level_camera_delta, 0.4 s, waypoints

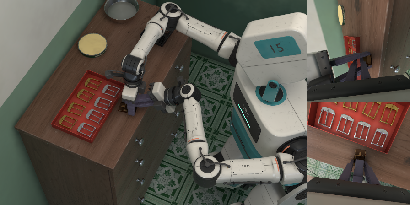R -70 1627 1083, -2 100 0, 24 0 97, 40. L -81 1599 1085, -84 50 20, 49 87 -12, 12. Camera 2495, 0 83 56, 100 -1 0

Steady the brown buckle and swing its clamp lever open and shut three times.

R501505500500500498461 L522507495500500499501
